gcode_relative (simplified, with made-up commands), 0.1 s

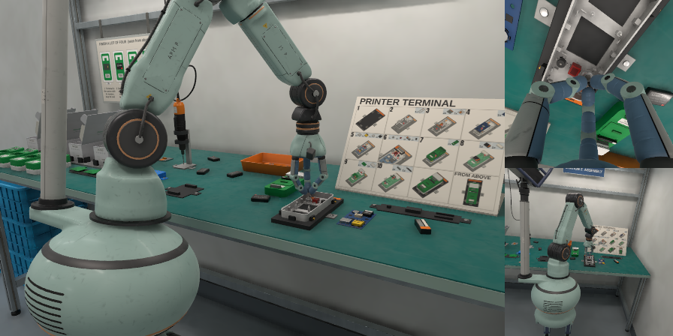R 329 -224 850, 0 0 -100, 0 100 0, 6, tips 0 -11 146, 10 5 146, -9 4 146. Base. Camera -577 -651 1172, 81 54 -25, 55 -84 -4

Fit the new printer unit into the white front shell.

G91 G1 X-0.4 Y0.2 Z4.7 A0.0 B0.0 C0.0 S8.5
M100 (thumb) 0.0 -0.7 -1.0
